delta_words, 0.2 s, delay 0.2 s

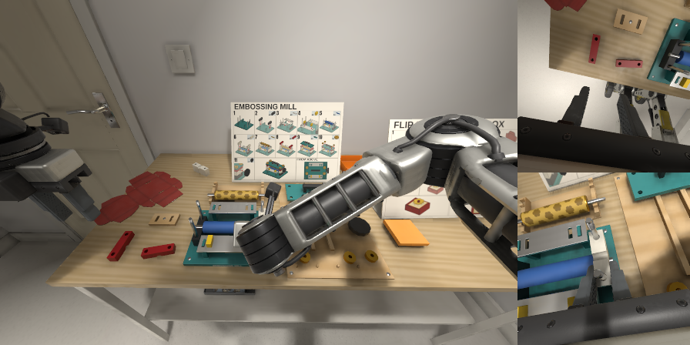R 9 381 262, 1 77 63, 100 0 -1, 20. L -331 249 205, 1 100 0, 100 -1 0, 43. Base. Head 0 37. Camera 440, 0 61 80, 100 0 0

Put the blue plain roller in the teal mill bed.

R down 2 tipaway 0 close 20 L right 0 B500500500 E499500
